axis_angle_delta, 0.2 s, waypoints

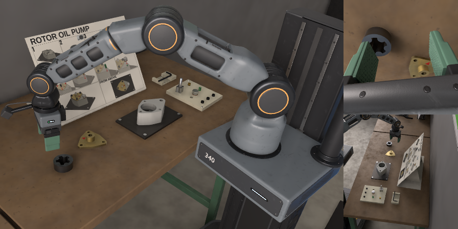R 485 -398 77, 1 0 -100, -23 -97 0, 74. Base. Camera 832 405 737, -61 -58 -55, -74 67 11

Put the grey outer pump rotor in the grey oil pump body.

position: -0.5 1.6 0.4; rotation: 0.00 0.00 -1.00 6.3
base: 0.0 0.0 0.0
